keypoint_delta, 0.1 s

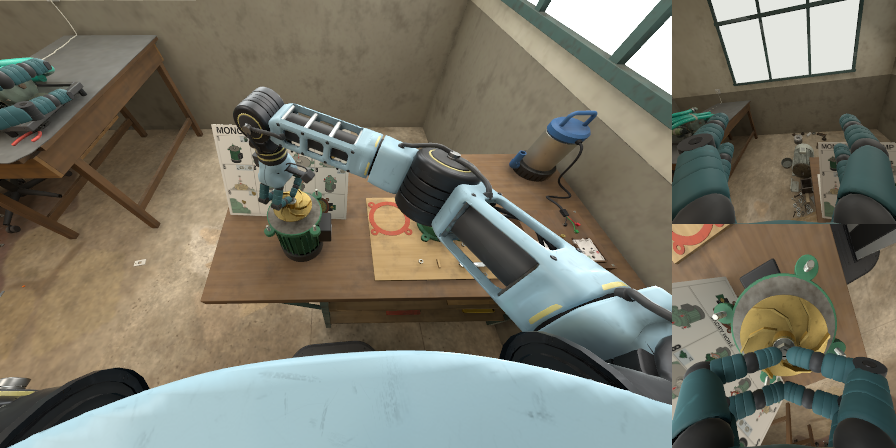R -127 443 357, 0 100 0, -43 0 -90, 3, tips 19 -9 109, 19 10 109, -19 5 107, -19 -5 106. L -456 146 320, -12 7 99, 98 14 11, 112, tips 19 66 131, 19 -66 131, -19 -66 131, -19 66 131. Base. Camera 674, 0 85 53, 100 0 0

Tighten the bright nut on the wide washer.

R506501508506499488493499512t500514488i500480481m500484485r500515485 L499501500500499500500499500i500500500m500500500 B500500500
